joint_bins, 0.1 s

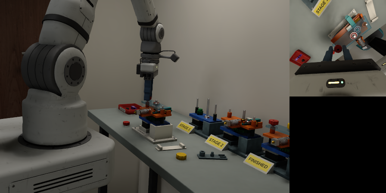R joints -21 23 118 0 40 71, 482 164 129, -1 0 -100, -77 -64 1, 32. Torso joints 471. Base. Camera -233 -660 349, 63 75 -20, 77 -64 5

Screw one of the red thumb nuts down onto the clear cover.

128 128 128 127 128 83 74 128 128 128 128
